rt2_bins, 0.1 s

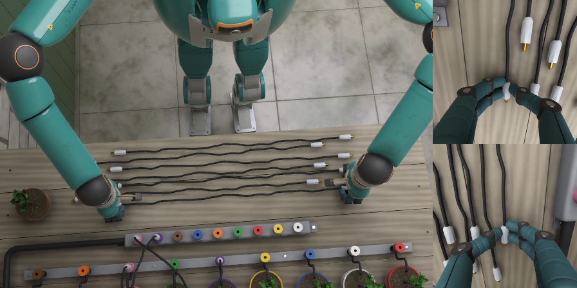R 516 -320 16, -1 1 -100, 100 -1 -1, 5, tips 0 -12 144, 12 9 146, -12 11 146. L 519 278 17, 1 1 -100, -100 1 -1, 5, tips 0 14 144, 12 -7 146, -12 -9 146. Base. Camera 707 -79 1221, -27 2 -96, 8 100 0

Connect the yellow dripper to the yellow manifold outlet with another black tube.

0 128 129 139 128 128 128 255 128 128 128 128 128 128 128 128 128 128 127 140 126 128 130 255 128 129 130 128 128 129 128 128 129 128 128 128
